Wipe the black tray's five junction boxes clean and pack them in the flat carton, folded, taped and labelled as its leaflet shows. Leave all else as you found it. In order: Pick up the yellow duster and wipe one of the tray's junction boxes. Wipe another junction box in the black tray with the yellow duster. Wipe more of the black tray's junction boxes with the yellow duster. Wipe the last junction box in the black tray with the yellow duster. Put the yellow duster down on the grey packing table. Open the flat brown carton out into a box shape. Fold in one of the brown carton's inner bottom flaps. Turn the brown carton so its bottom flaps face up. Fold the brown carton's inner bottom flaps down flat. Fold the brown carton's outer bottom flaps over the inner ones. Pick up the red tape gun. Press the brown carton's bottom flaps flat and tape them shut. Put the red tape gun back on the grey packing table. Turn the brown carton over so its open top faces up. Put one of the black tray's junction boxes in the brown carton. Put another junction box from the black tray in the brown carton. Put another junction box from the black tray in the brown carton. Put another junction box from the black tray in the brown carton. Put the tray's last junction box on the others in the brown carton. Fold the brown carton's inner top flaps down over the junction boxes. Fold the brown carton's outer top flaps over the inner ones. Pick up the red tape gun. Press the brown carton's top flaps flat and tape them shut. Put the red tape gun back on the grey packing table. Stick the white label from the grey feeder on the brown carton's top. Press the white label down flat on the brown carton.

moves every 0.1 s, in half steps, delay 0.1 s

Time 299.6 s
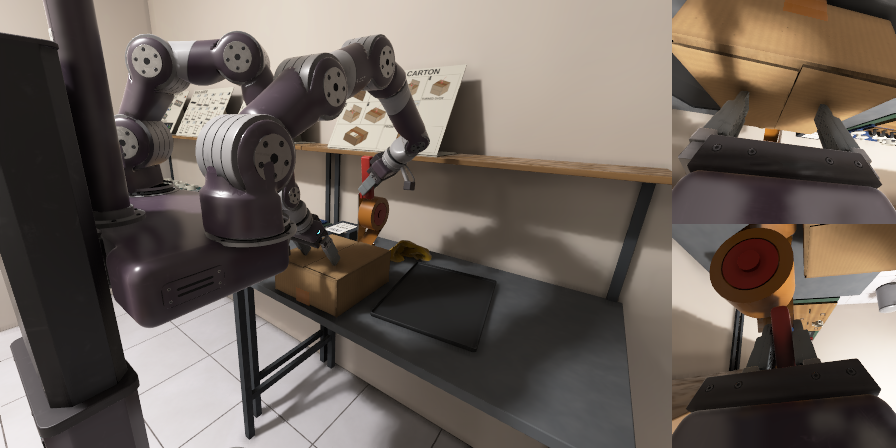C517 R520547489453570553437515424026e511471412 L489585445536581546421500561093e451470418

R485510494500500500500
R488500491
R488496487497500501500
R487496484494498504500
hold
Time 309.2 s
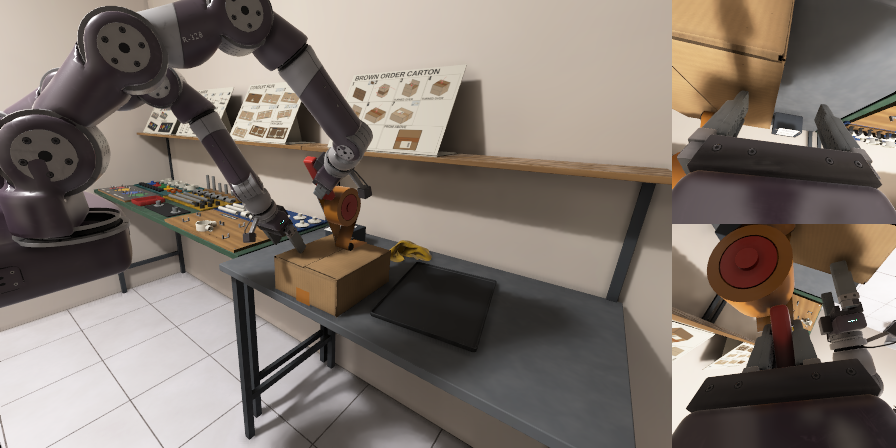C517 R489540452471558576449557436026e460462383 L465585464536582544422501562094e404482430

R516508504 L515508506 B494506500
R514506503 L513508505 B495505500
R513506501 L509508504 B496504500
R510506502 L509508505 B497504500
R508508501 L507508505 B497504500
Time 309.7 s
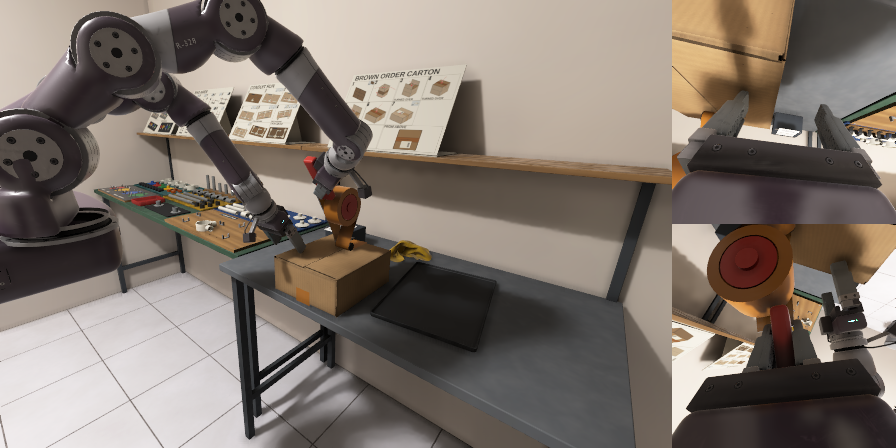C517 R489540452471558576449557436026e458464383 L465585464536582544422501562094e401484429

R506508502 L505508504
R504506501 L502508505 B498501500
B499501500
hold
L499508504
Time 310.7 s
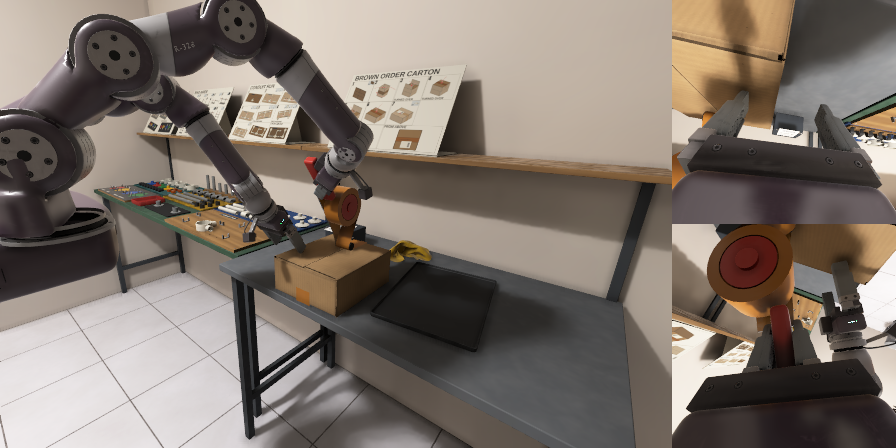C517 R489540452471557577449559437026e457465383 L465585464537582543422502563094e400484430

R464518460505500498500
R443522437507500494500
R429526423510498491500
R423532415512498490500
R422534412514498491500
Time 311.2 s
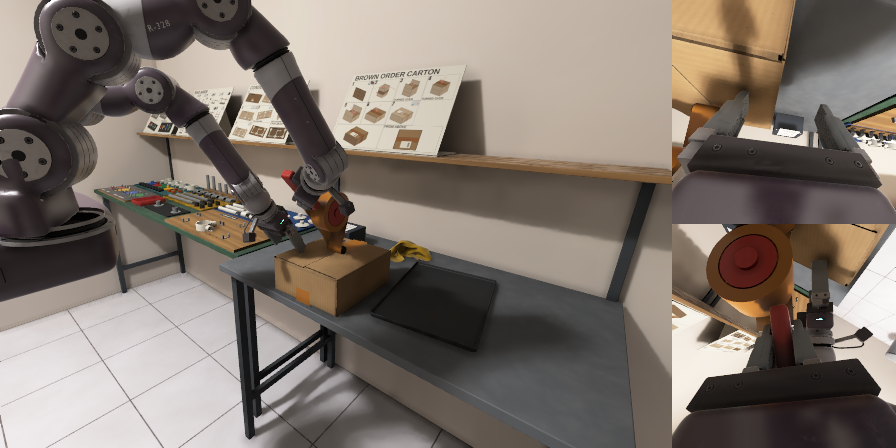C517 R477544438477549584455572446027e454461376 L465585464537582543422502563094e400484430

R422536412514498491500
R423536415513498488500
R430536420512498490500
R434534425512496492500
R440536432509498493500
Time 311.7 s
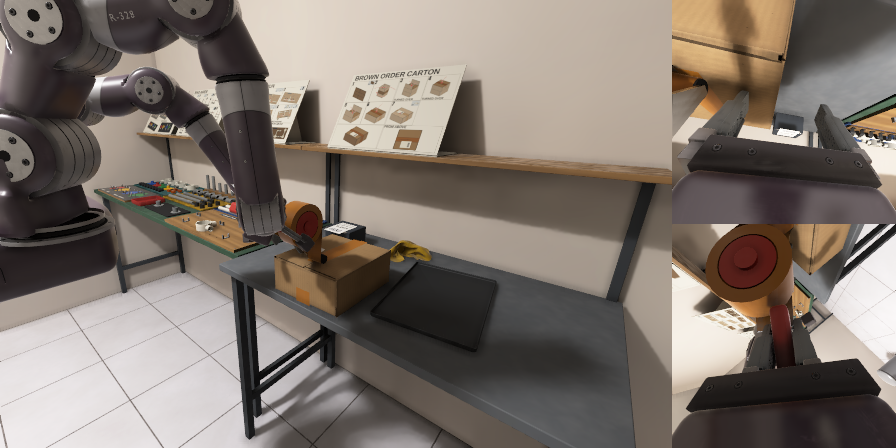C517 R459553415483535592468586461027e455465361 L465585464537582543422502563094e400484430

R446536441510498491500
R456540453515498489500
R467542464518498486500
R469546469521500484500
R469548469522500481500
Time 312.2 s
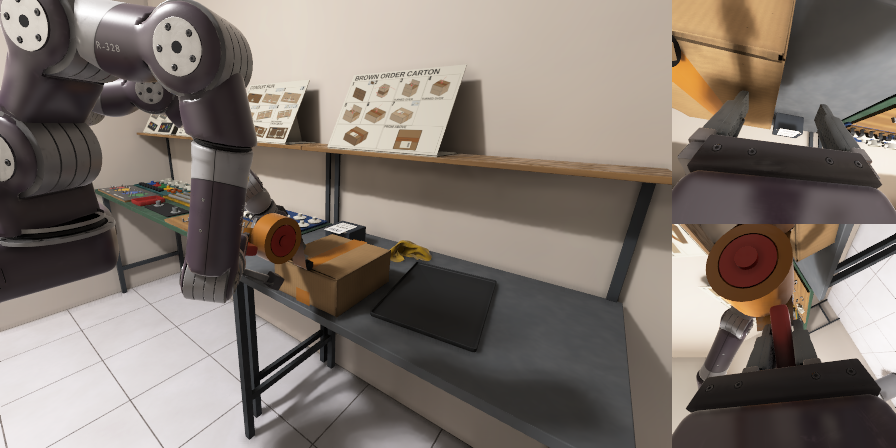C517 R447563401487519597482596479027e460481345 L465585464537582543422502563094e400484430

R474558473523498479500
R481566478526500476500
R485574483526500476500
R487574489526500478500
R491566496522500481500
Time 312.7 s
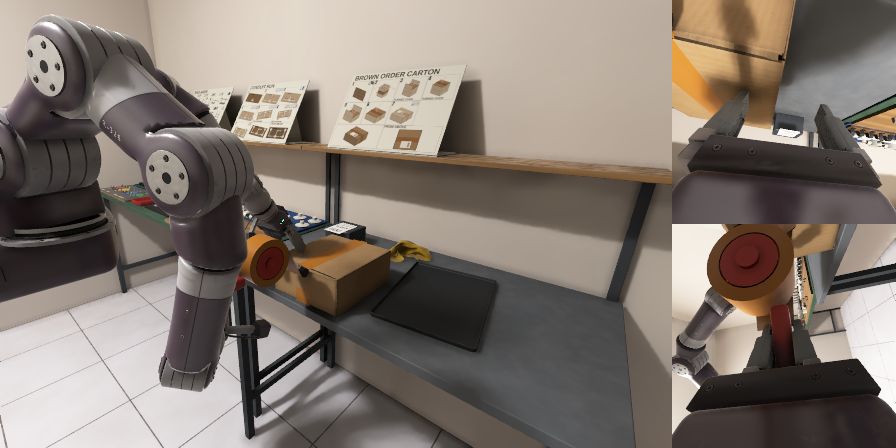C517 R442580394488497599502600503026e461511333 L465585464537582543422503563094e400484430

R494554500519500484500
R497532503511500489500
hold
hold
hold
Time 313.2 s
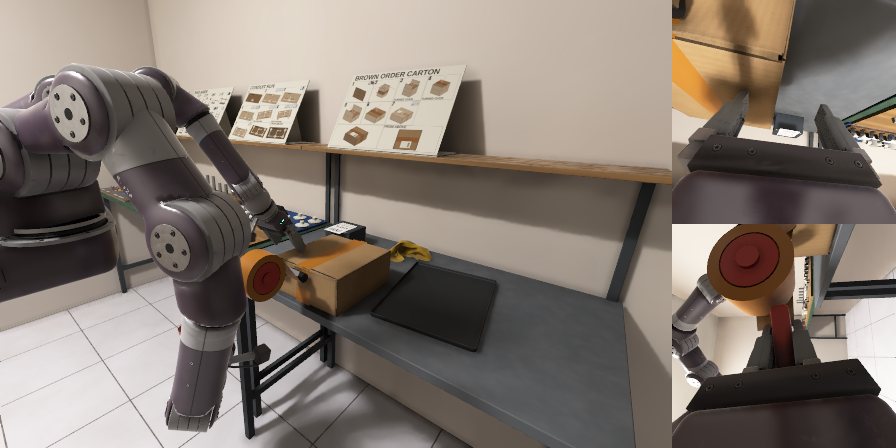C517 R441590394487488598511599513026e459530333 L465585464537582543422503563094e400484430

hold
R501498503 L497510501
R503498508504498500500 L497514501
R506498511
R508498512
R505498508
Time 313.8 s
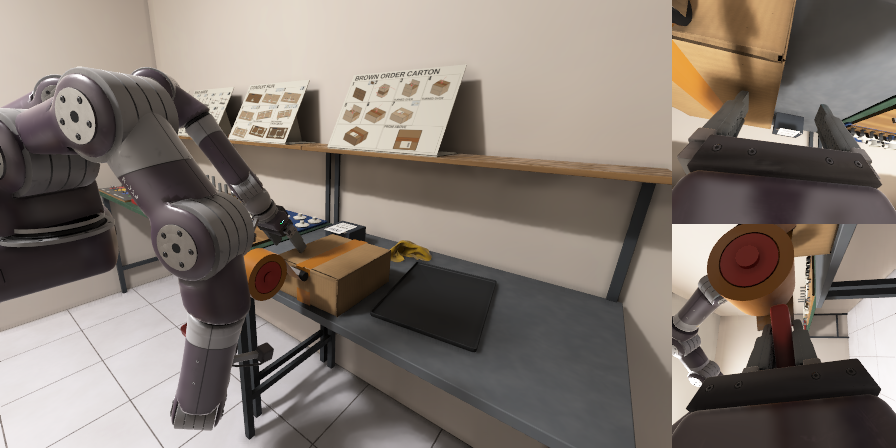C517 R442590395486487598510598514026e460530335 L465585464538582543422503562094e400485430

R502498507 L494514498
hold
R500498504501500498500
hold
hold
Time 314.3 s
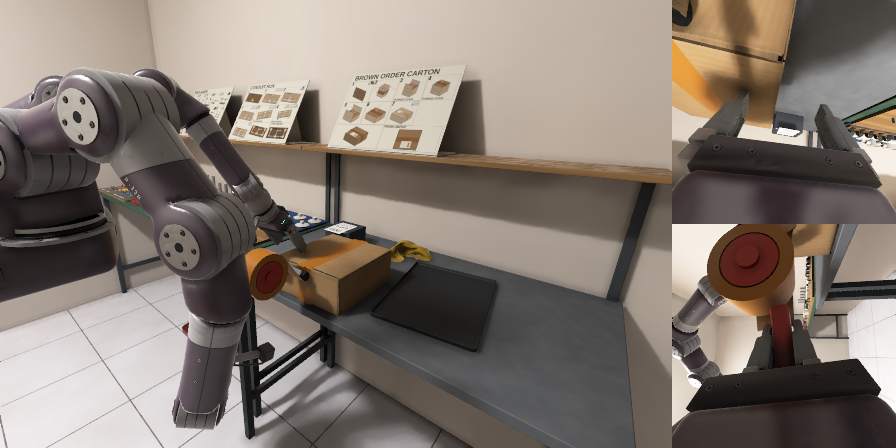C517 R443590396486487598510598514026e460530335 L466585464538582544421503562094e400485430

R502508505
R502520505
R502528505
R502532505
R502530507
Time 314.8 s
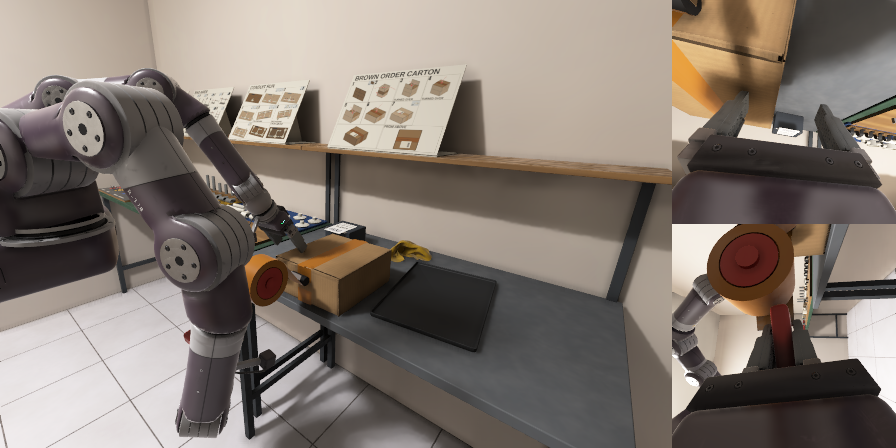C517 R443595396486487598510598515026e460534336 L466585464538582544421503562094e400485430

R502520507497502501500
R502492505490502505500
R504464506482500512500
R506440507475500520500
R508424512471500525500
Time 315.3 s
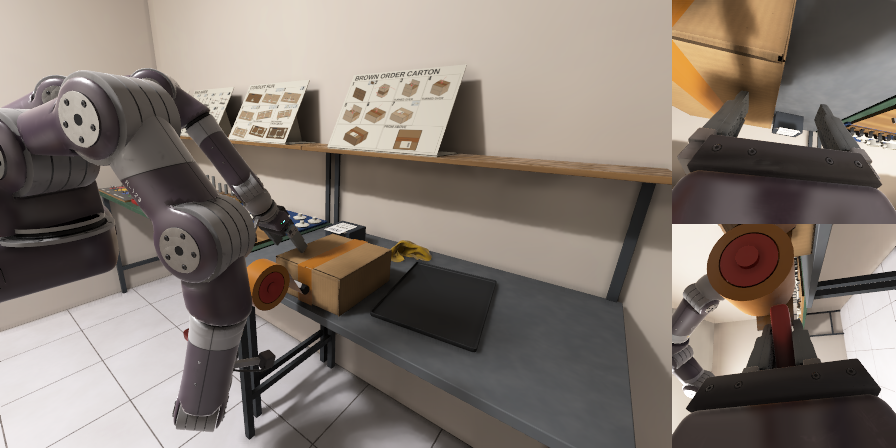C517 R443594396487497599502600503026e460531335 L466585464538581544421503562094e400485430

R516412521465500529500
R522406528461498534500
R529406537460498536500
R535406543460498536500
R541416550461498534500
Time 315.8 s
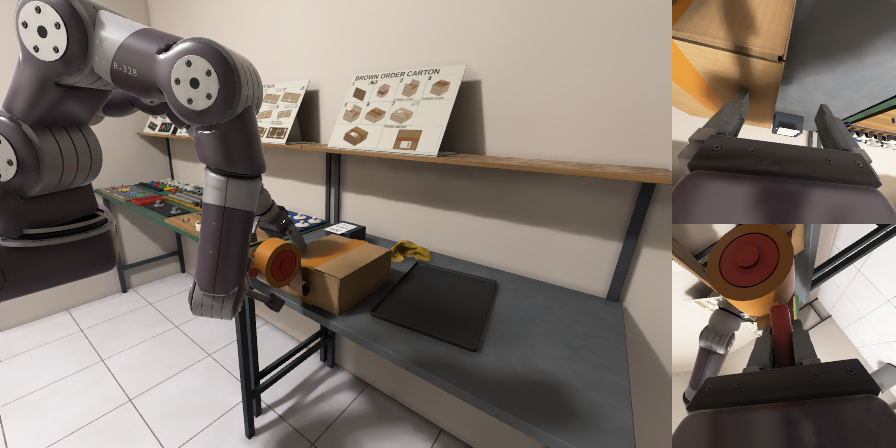C517 R449571403483532593471589464027e462489346 L466585464538582544421503562094e400485430

R544428553463500531500
R540442552468500526500
R536456546474500522500
R532470538480502518500
R525478529487502512500
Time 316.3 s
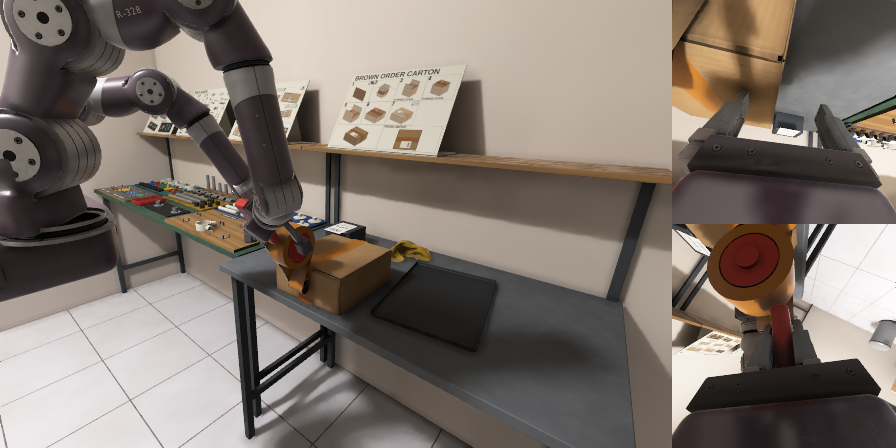C517 R459556417469556577450560437027e453461365 L466585464538582543422504562094e400485430

R514486518496502505500
hold
hold
hold
R492500488512500492500 L487490501
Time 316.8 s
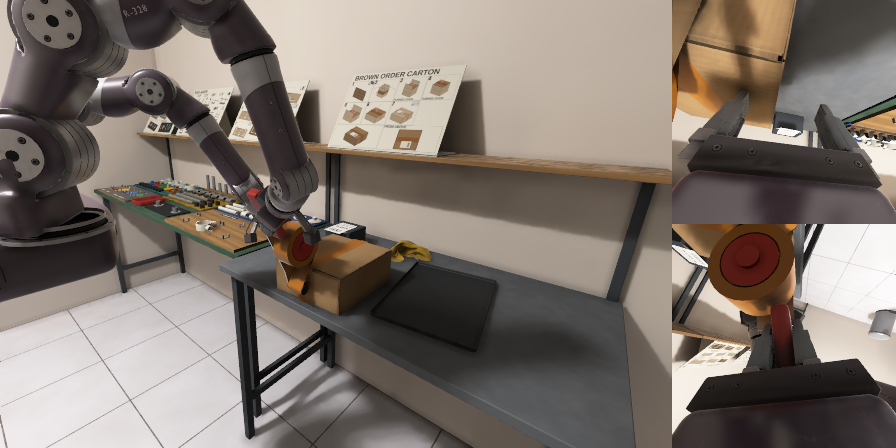C517 R461555419467559574446552434027e453459368 L466585464538582544422503562094e400485430

R478504472520500486500 L481466505
R458502447524502481500 L481442510
R446494423522502476500 L480440507
R469480402506500462500 L486462503
R509472392490496447500 L494486500
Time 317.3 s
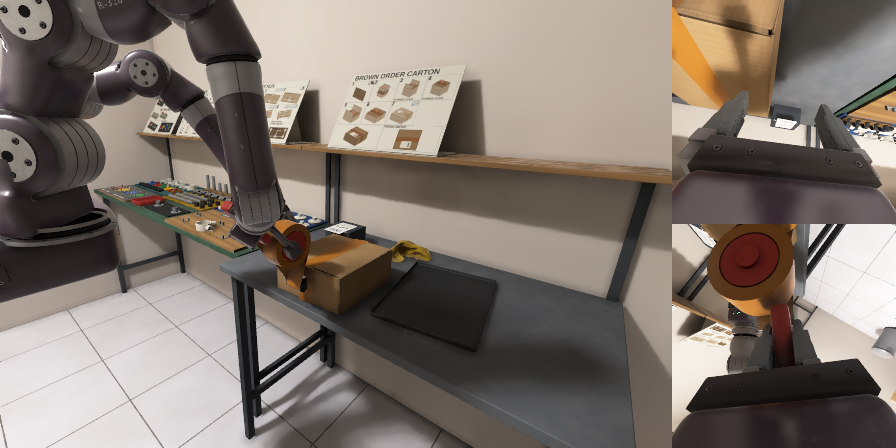C517 R454555406477551583456571445026e451460358 L463575467537582544422502562094e397476430

R556478399481494443500
R591492415480492445500
R612510436484488453500
R620524454490486460500
R622536466495484462500
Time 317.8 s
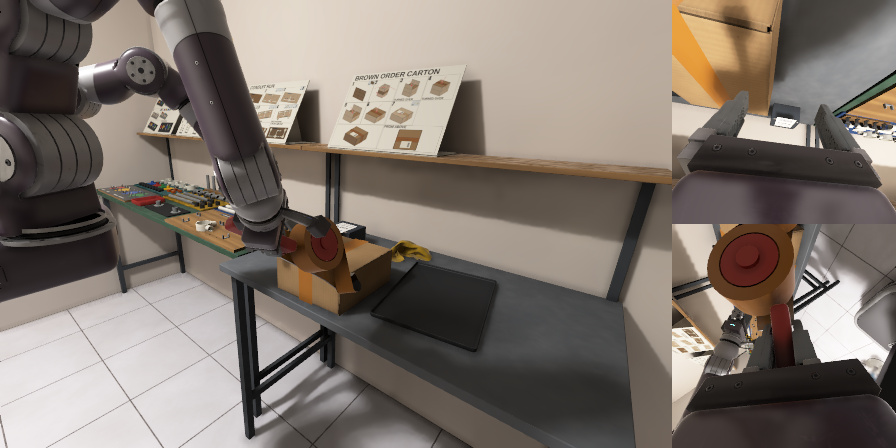C517 R474553384499568573495573432026e443452346 L462575467536582544422501562094e396475430

R620544473498482461500
R617550479495482457500
R616552482494480455500
R616554487492476450500
R618558489491476445500
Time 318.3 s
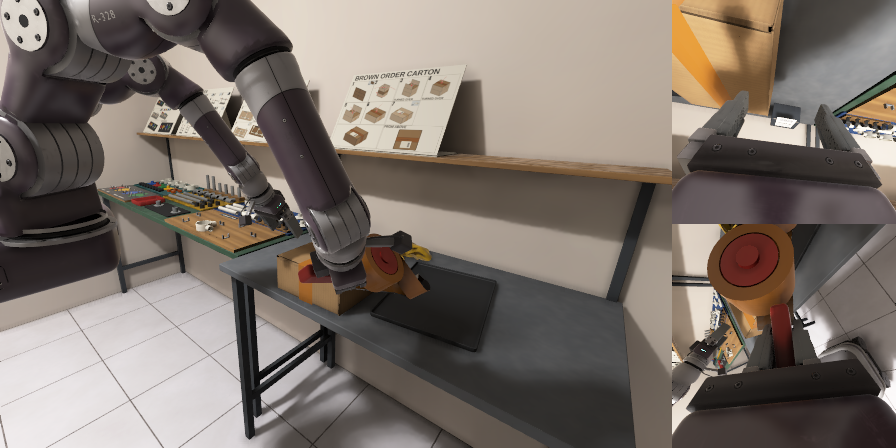C517 R506567378509569571534565432026e460469343 L462575466536582544422501562094e396475430

R616562493489474440500
R613564496486472437500
R609568501485470434500
R601566505485470434500
R580556505485476443500
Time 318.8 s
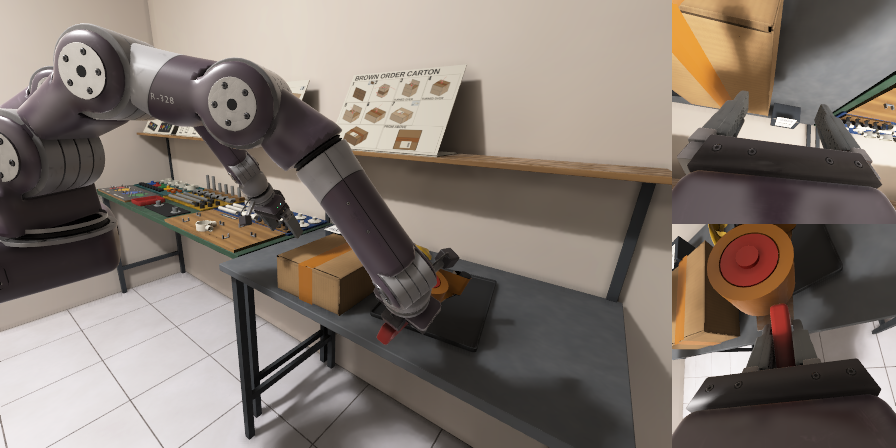C517 R537585377526568568578526444026e472494344 L463575466536582544422501562094e396475430

R556540504487482454500
R529520503493490474500 L494498500
hold
hold
hold
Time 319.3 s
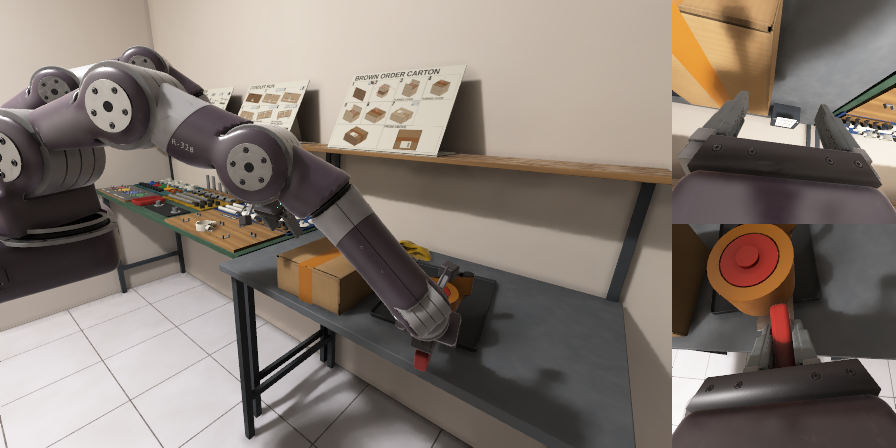C517 R547594378536566566588500453026e474510345 L462575467536582544422501562094e396475430

hold
hold
R499494502503500497500
L496498500
hold
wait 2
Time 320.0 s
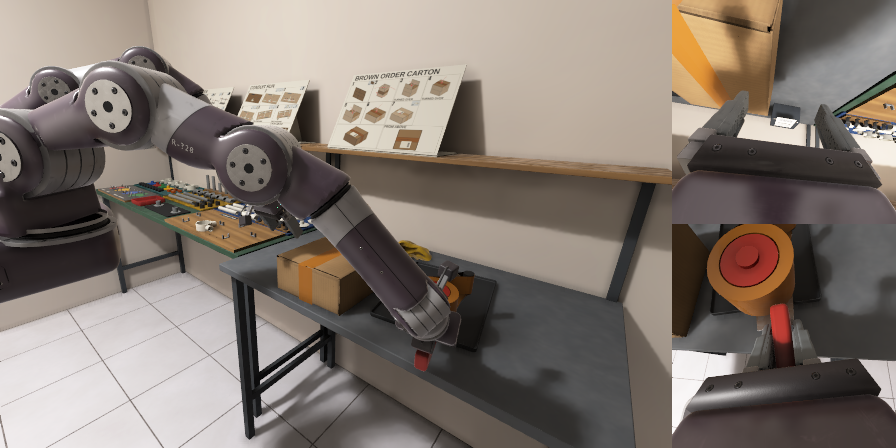C517 R548594378536566566588499453026e474510345 L462575467536582544422501562094e396475431

B504495500
B512487500
L500500500 B520477500
R506504500504500501500 B528468500
B534461500
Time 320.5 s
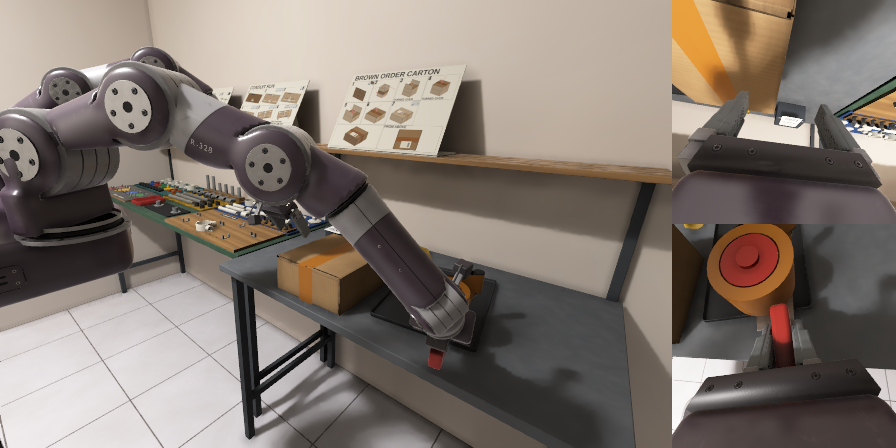C517 R556593379536566566588499452026e481511346 L471574467537582544422502562094e403475431

R502498501 B539457500
B542453500
B543452501
B541453501
B539456500
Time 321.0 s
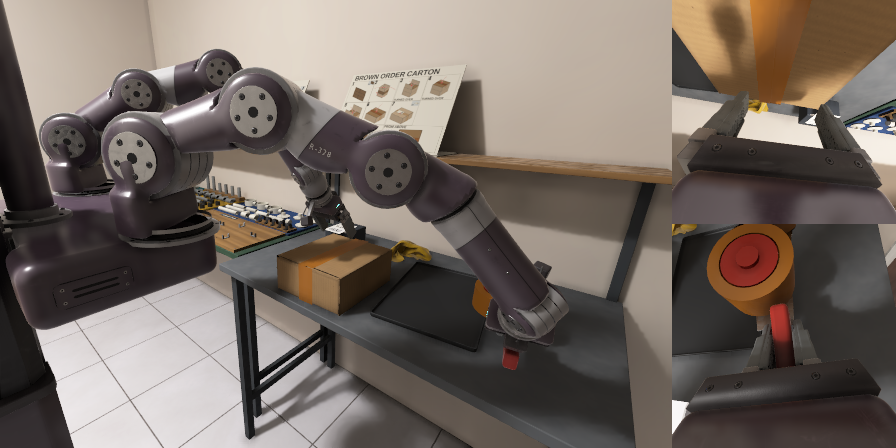C517 R590594381536566566588500453026e513511347 L504575469536582544422501562094e434475432

B535460500
B529467500
B521476500
B513485500
hold
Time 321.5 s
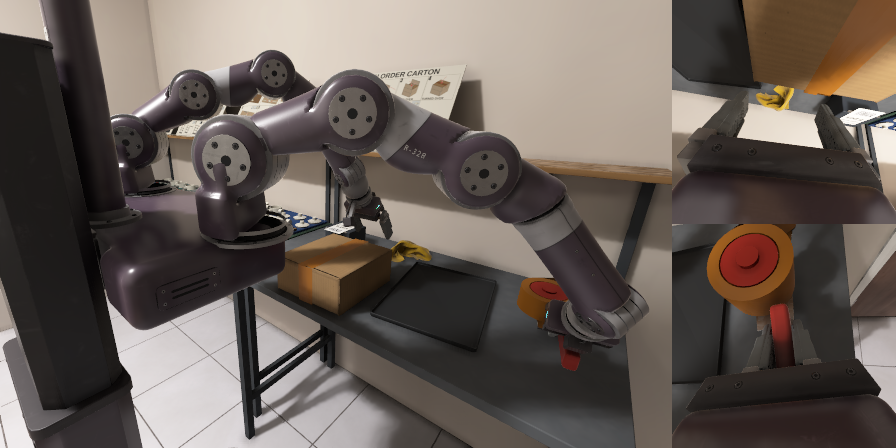C517 R614594381535566566588501453026e538510348 L528575469536582544422501562094e460474433

hold
hold
hold
hold
R500498500
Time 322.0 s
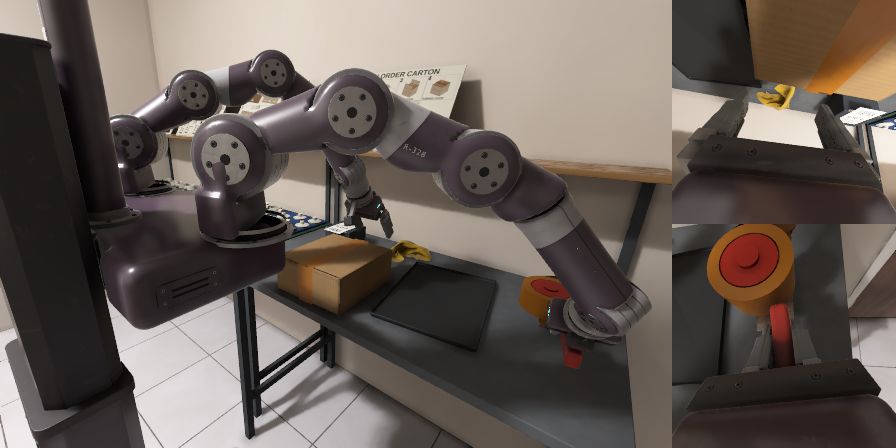C517 R614593381536566566588500453026e540510348 L528575469536582544422501562094e462475433

hold
hold
R500504500500500500500
R508518501497500501500
R514532503495500502500
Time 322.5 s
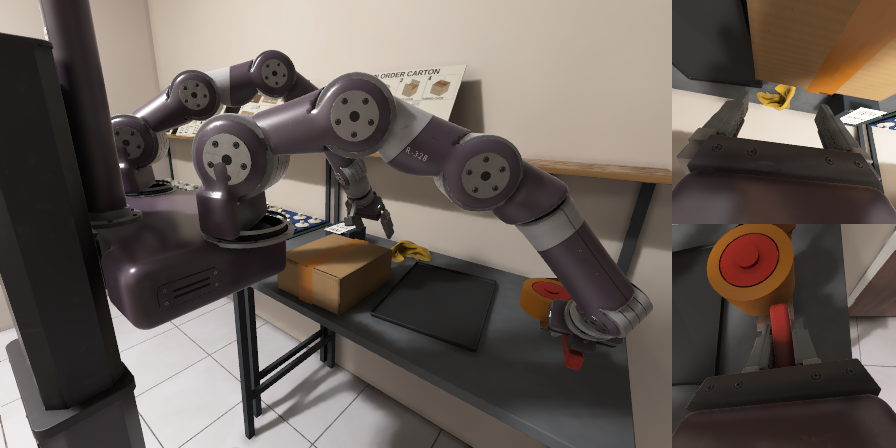C517 R614595381535567566588500453026e541511348 L528575469536582544422501562094e462475433

R516534502495500502500
R510530502497500501500
R504522501
R498520499501502498500
R496518499
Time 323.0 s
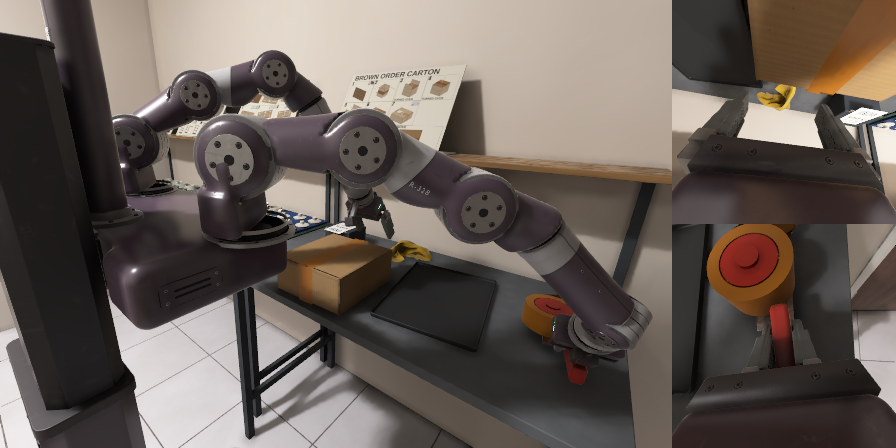C517 R618605382533571562588500453026e542523350 L528575469536582544422501562094e462475433

R497512501503500499500
R497508501
R496502499
hold
hold
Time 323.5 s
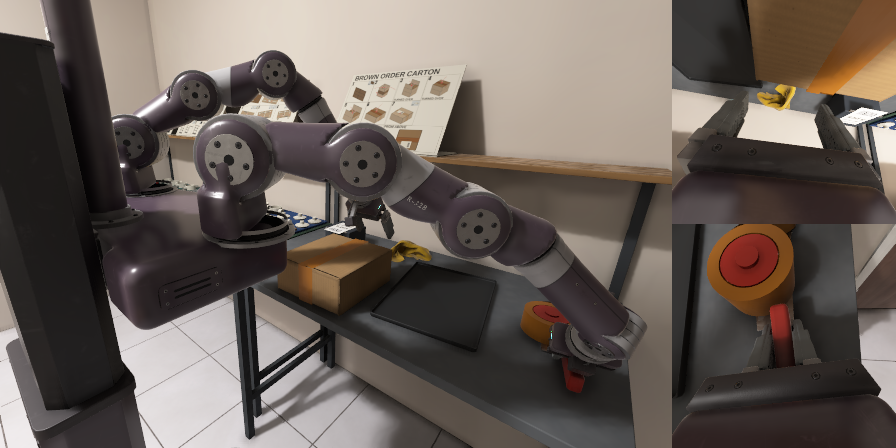C517 R618609382534571562588500452026e542528350 L528575469536582544422501562094e462475433

R496494500
hold
hold
hold
R495494502
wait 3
R496496499
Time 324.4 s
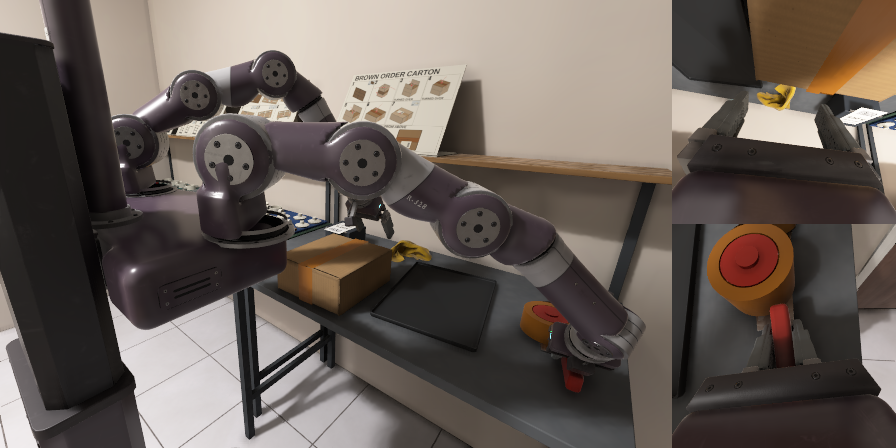C517 R618609382534571562588500452026e542528350 L528575469536582544422501562094e462475433

R496500499
hold
hold
hold
R496496499503500499500
hold
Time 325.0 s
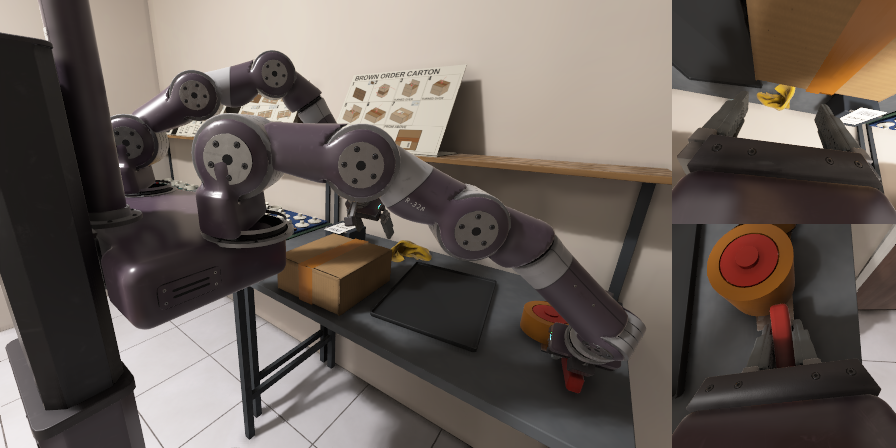C517 R618609382534570563588500453026e541529350 L528575469536582544422501562094e462475433

hold
hold
R496494499503500499500
hold
hold
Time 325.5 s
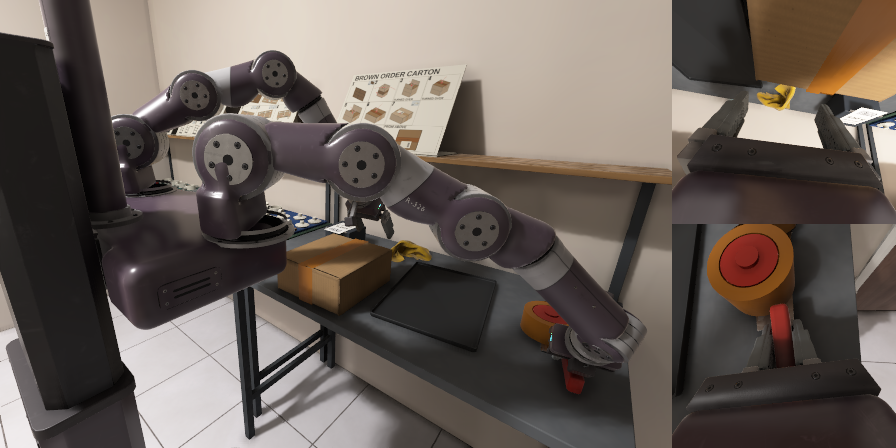C517 R618609382534570563588499453026e541529350 L528575469536582544422501562094e462475433

R496494500
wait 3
R496494499
hold
R496496500500500500536
hold
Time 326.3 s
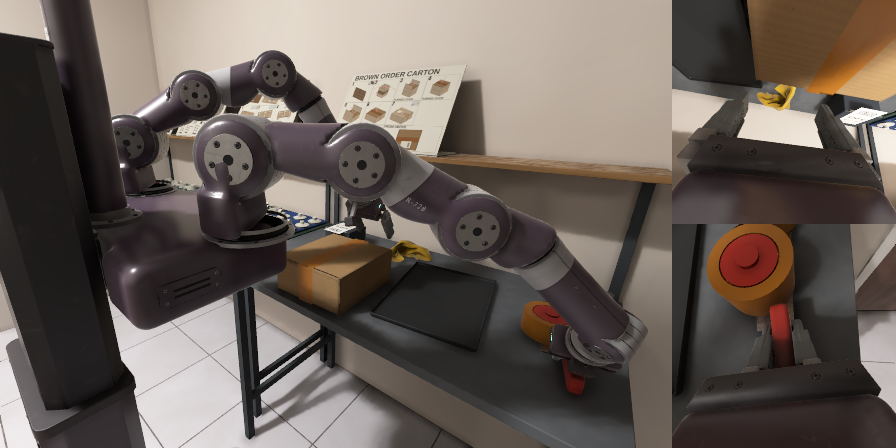C517 R618609381534570563588499453027e541528349 L528575469536582544422501562094e462475433

R496498500
hold
hold
hold
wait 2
R496496500500500500500 L481498527505500504460
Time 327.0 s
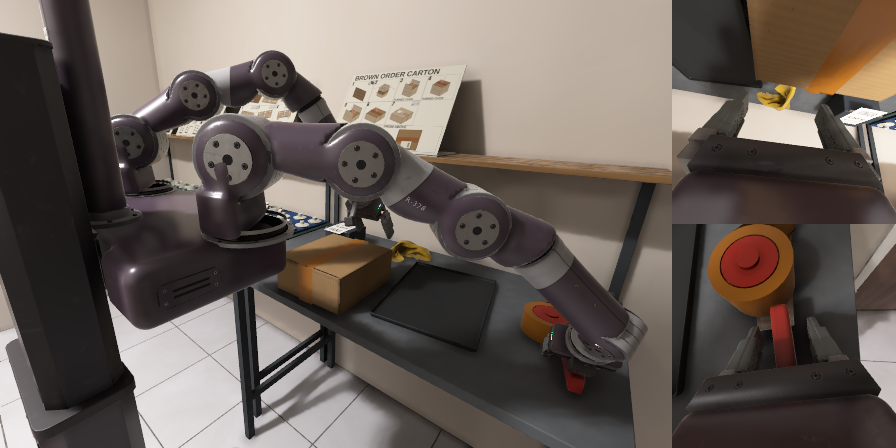C517 R618608382534570562588499453062e541528350 L528575469536582544422501562094e462475433

R494494500499500502500 L461498556512502509460
R494488500 L443498581516502515460
R494484498 L430498593519502518486
R495484496 L422496597521502519500
R496484494 L418494597521504519500
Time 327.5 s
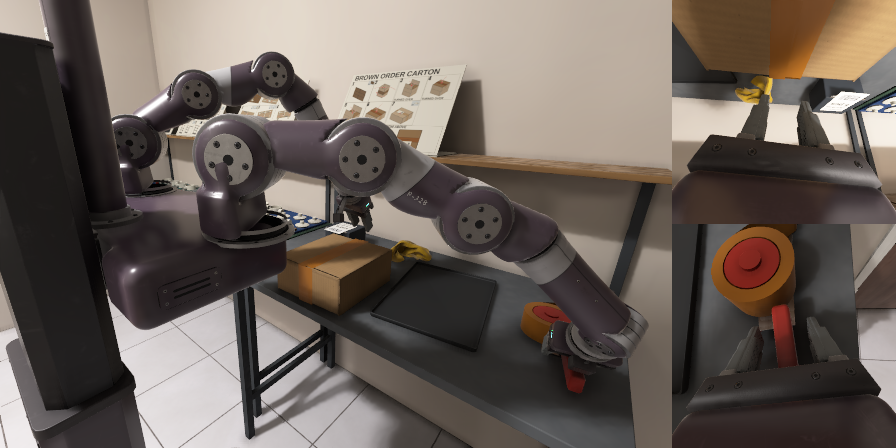C517 R618607381533571562588500453062e542526350 L518575485529581552423487563041e459474440

R493486495 L415494594522506521500
R495484496 L412494590524508526500
R495486496 L409498585526512532500
R495486496 L410502577531520536500
R493486495 L432510553534530539500
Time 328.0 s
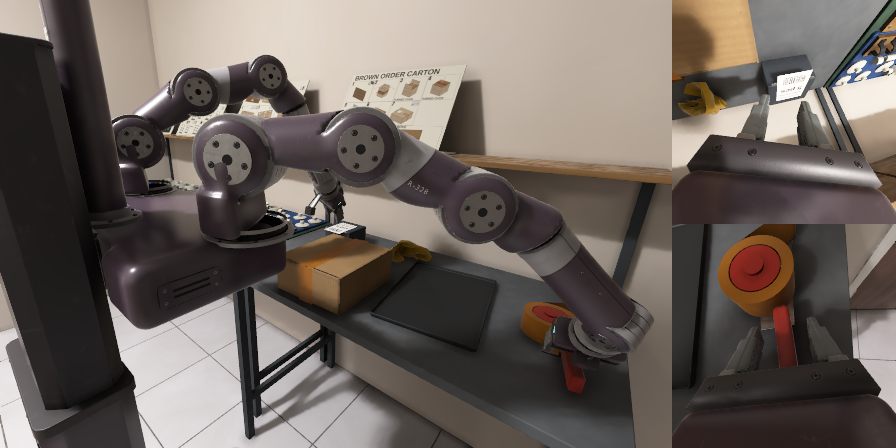C517 R617604380534571562588500453062e542522349 L496574510516573566435458563041e453474452

R494484493 L459514529536538540500
R494486493 L487516506535546537500
R493486495 L508518490534550534500
R495486496 L518516488533552530500
R495486496 L516514491531554525500
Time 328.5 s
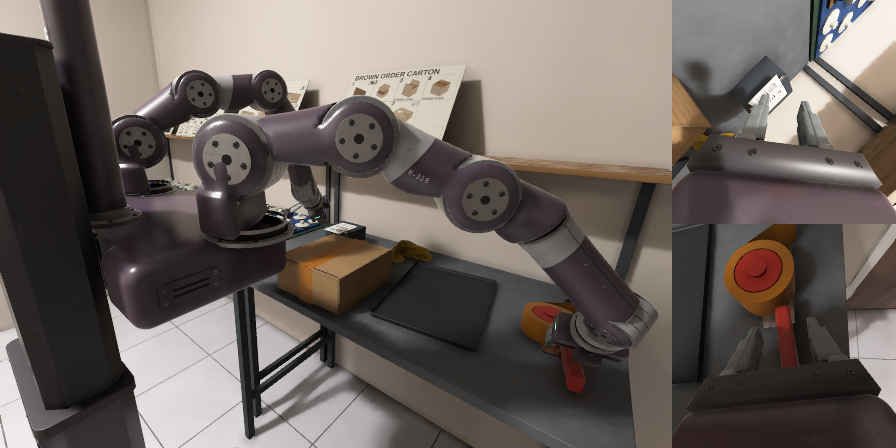C517 R616601379534571562588500453062e542518348 L487578517522556580479422560041e453481456

R493486497 L511510498530558522500
R493484497 L506506502527556519500
R495482496 L500504500521548512500
R493486495 L497502497514538508500
L497500497507522503500
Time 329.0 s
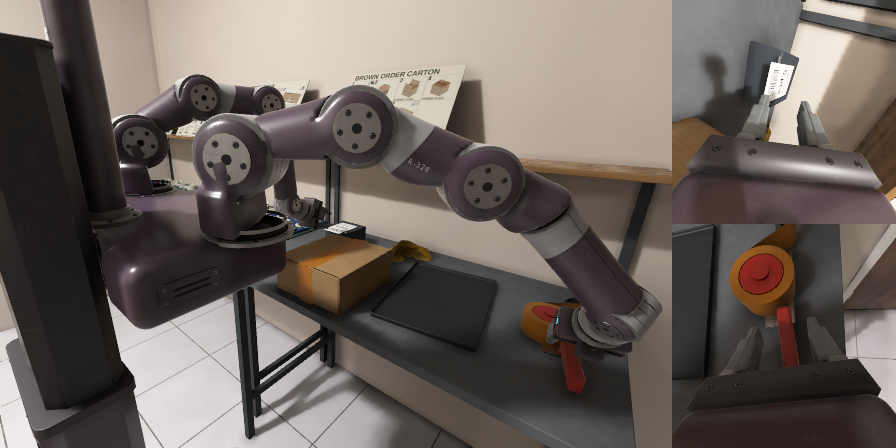C517 R616598378534571562588500453062e542514347 L491581516551542575521410537041e449489463

R496496499
hold
hold
L499512504506500496500
L499526508512500492500
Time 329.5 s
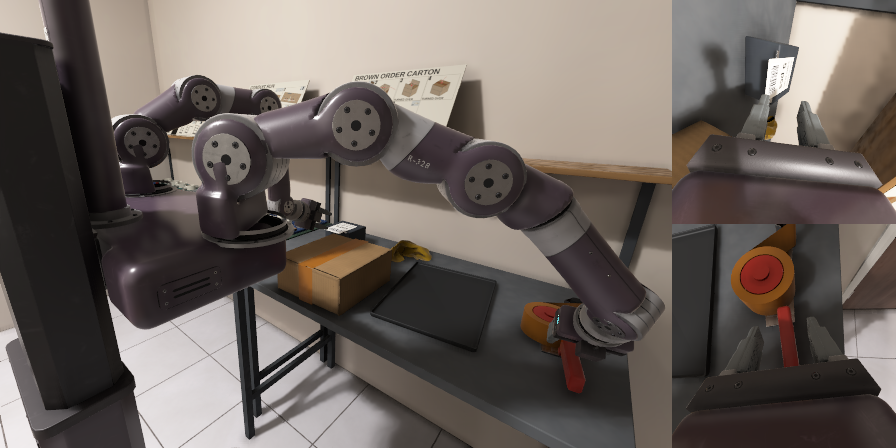C517 R615597377533571562588500453062e542513347 L491581516557541571525409532041e447490465

L501538515516502487500
L502542518519502484500
L505538519518500486500
L509528521513500488500
L515516523509500493500
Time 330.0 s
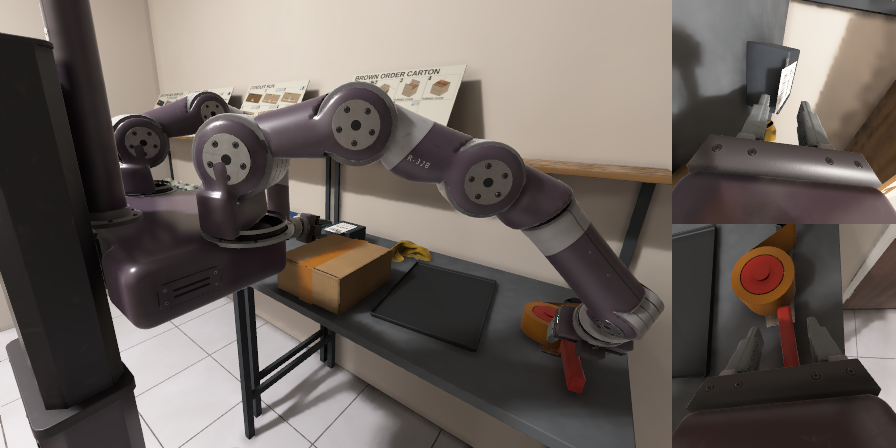C517 R615597378533571562588500453062e542513347 L492591520561524575516403519041e447509468

L517506524506500496500
L514502520503500497500
L511500517
L505500508501500498500
L499498502
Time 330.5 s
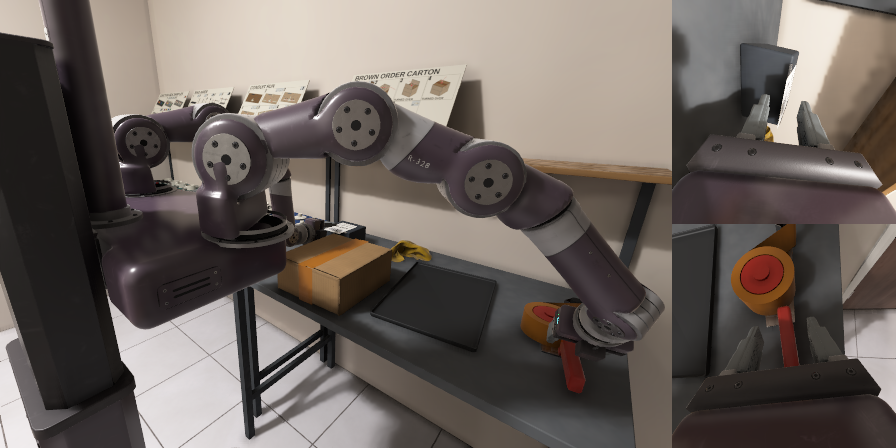C517 R615597377533571562588500453062e542513347 L496593526562518576511402514041e447516469

hold
hold
L497498501500500500460
hold
hold
